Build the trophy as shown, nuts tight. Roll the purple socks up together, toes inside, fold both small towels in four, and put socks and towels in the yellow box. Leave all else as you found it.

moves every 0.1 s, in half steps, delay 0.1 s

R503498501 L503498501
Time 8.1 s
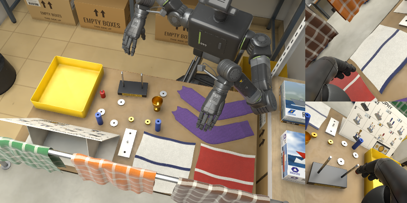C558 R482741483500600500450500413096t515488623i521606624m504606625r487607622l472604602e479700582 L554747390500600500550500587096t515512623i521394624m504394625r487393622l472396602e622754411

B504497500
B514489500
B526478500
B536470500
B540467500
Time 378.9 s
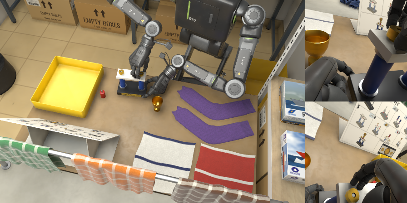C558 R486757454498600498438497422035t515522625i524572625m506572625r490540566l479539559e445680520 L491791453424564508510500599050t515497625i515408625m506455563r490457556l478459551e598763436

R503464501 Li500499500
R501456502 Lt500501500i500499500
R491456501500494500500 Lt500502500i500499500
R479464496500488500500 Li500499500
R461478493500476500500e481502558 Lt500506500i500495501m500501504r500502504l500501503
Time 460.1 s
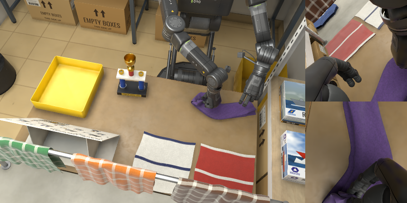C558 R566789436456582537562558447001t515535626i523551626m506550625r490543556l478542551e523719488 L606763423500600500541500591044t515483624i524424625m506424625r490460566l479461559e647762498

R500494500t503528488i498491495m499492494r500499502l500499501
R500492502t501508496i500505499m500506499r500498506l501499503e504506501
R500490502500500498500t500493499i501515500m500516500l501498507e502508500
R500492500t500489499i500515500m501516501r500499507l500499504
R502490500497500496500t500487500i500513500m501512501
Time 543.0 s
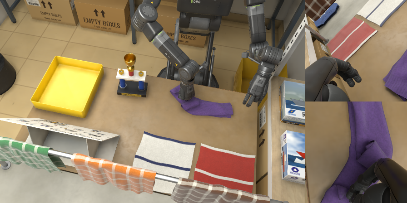C558 R538788449466580549545560434000t513544624i523546624m506556626r490542557l478541551e490705490 L611763423500600500541500591044t515483625i524424625m506424625r490460566l479461559e640766499

R503486495500500498500t502483501i501517502m500511500r500498508l501499504
R503484495498500498500t500482501i499512500m500510501r500499505
R502486498495500497500t500491500i499506500m500504500r500500502l500500502
R502486500t500497500r500500501
R500490500498500498500m500499500
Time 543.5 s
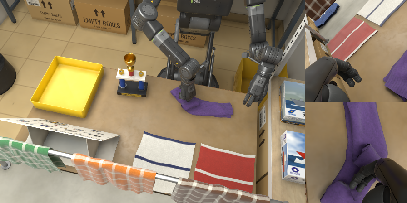C558 R539785447467581548546558433027t515526624i524567626m506568625r490540565l479540557e490704490 L611763423500600500541500591044t515483625i524424625m506424625r490460566l479461559e640766499

Rt500501500l500500501
hold
hold
Rl501499501
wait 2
R499490504493500497500t500497500i500503500m500503500
R497482507489500492500
R491476509482500487500t500498500i500502500
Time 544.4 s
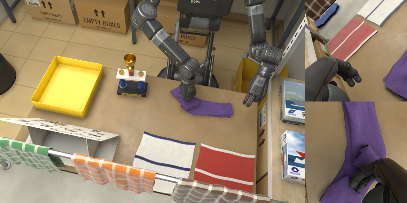C558 R539784447468582547546557432027t515526624i524568626m506568625r490540566l479539560e489703491 L611763422500600500541500591044t515483625i524424625m506424625r490460566l479461559e640766499

R488476514477500483500
R485482521473500482500
R484488525473500480500e431480537
R482492527473500480500
R482492527473500480500
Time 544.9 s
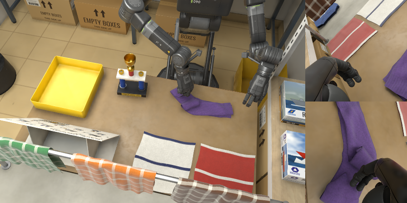C558 R537780450480594529553535423031t515524624i524570626m506570625r490540566l479539560e474698498 L610763423500600500541500591044t515483625i524424625m506424625r490460566l479461559e640766499

R482498527475500482500
R482500525475500482500
R484506525473500482500
R486508525473500482500
R487508522475500482500
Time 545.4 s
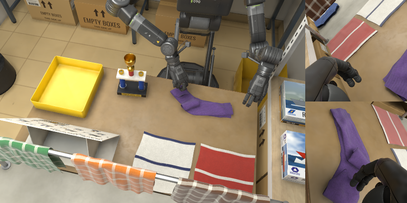C558 R533780455495600506556508418031t515524624i524570626m506570625r490540566l479539560e459699509 L610763423500600500541500591044t515483625i524424625m506424625r490460566l479461559e640765499

R487508520479500483500
R490506516484500488500
R494504511489500494500
R497500505493500497500
hold
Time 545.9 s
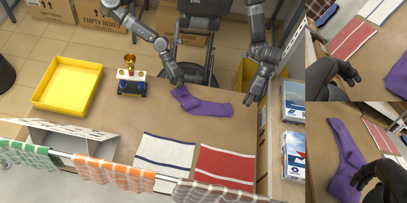C558 R531782459507599489556487418031t515524624i524570626m506570625r490540566l479539560e449709518 L610763423500600500541500591044t515483625i524424625m506424625r490460566l479461559e640765499

hold
hold
hold
R500506502502500502500
R502516502505500503500
R503526504507500503500
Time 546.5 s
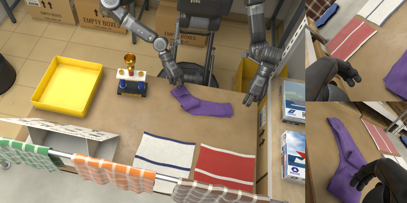C558 R531783459507599489556487418031t515524624i524570626m506570625r490540566l479539560e449710519 L610763423500600500541500591044t515483625i524424625m506424625r490460566l479461559e640765499

R503530504505500503500
R501526504505500503500
R500520502
R500514500
R500510502
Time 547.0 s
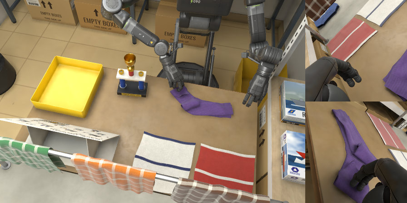C558 R531790459505600493556492418031t515524624i524570626m506570625r490540566l479539560e451712517 L610763423500600500541500591044t515483625i524424625m506424625r490460566l479461559e640765499

hold
R500500502
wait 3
R502500500t500503500i500496500m500498500
R504500497502500502500t500506500i500494500m500495500
R503500495500500500500i500494500
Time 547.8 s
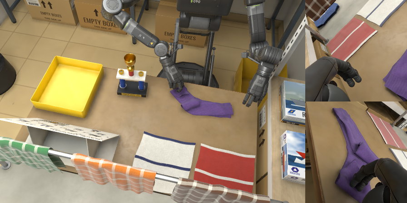C558 R531791459505600493556492418029t515525624i524568626m506569625r490540566l479539560e451713516 L610763423500600500541500591044t515483625i524424625m506424625r490460566l479461559e640765499

R503500495t500505500i500494500m500495500
R504500497498500498500t500504500i500494500m500495500
R502500500496500499500t500504500i500493499m500496500e500502500
R502500500493500497500t500504500i500493499m500496500
R502500498493500495500t500504500i500494500m500496500
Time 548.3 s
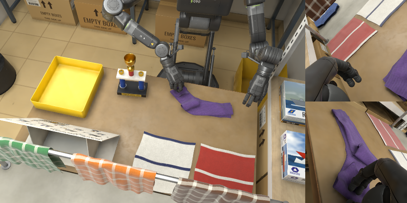C558 R532791458506599491557490418012t515533624i524559626m506561625r490540566l479539560e452714516 L610763423500600500541500591044t515483625i524424625m506424625r490460566l479461559e640765499

R502500498493500493500t500505500i500495500m500496500
R502500498491500493500t500505500i500494500m500496500
Rt500505500i500494500m500496501
Rt500505500i499494499m500496500
Rt500506500i499494498m500495500
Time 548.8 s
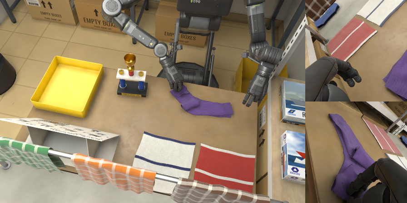C558 R533791457510598486556483419000t515538625i525551626m506555626r490540566l479539560e450717518 L610763423500600500541500591044t515483625i524424625m506424625r490460566l479461559e640765499

Rt500507500m500494500
Rt500507499m500495500
hold
Rt502517494i498495498m499492496r500501499l500500499
Rt504529488i496490495m499487492r500500497l500500497
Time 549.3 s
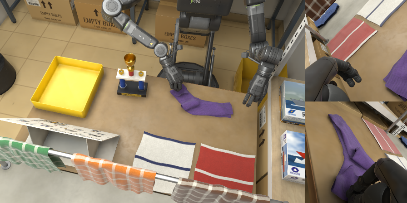C558 R533791457510598485556482419000t514541626i524546624m506550626r490540566l479539560e450717518 L610763423500600500541500591044t515483625i524424625m506424625r490460566l479461559e640765499

Rt506537482i494485493m498484490
Rr500500497l501500497
Ri494488494r500500497l501501497
R500500502r500500497
Rr500500497l500500498
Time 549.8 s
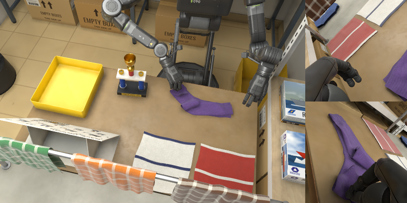C558 R533791457510598486556483419000t515547624i524546624m506547624r490540561l479539555e450717518 L610763423500600500541500591044t515483625i524424625m506424625r490460566l479461559e640765499

R502496500502500502500r500501497l500500498
R502492498507500505500l500501498
R503484495514500510500r500501498
R505478495518500513500l500501499
R509470494521500515500r499501499l500501499
